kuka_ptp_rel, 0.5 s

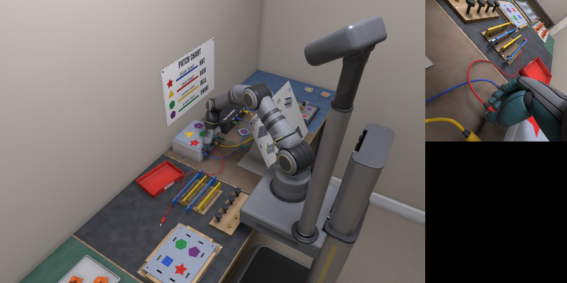R joints 23 52 3 79 21 60 -125, 493 -125 49, -1 -26 -97, -2 97 -26, 13, tips 13 26 104, 20 52 105, 5 52 105. Torso joints 577. Base. Camera -154 880 1093, 41 -65 -64, -85 -53 -1

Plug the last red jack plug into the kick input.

PTP_REL {A1 0.55, A2 -12.91, A3 0.95, A4 7.68, A5 0.56, A6 1.68, A7 1.45}
GRIP(20.9)
SET_thumb({thumb_x 0.2, thumb_y -3.2, thumb_z 0.0})
SET_index({index_x 0.1, index_y 3.5, index_z -0.2})
SET_middle({middle_x 0.0, middle_y 4.2, middle_z 0.1})
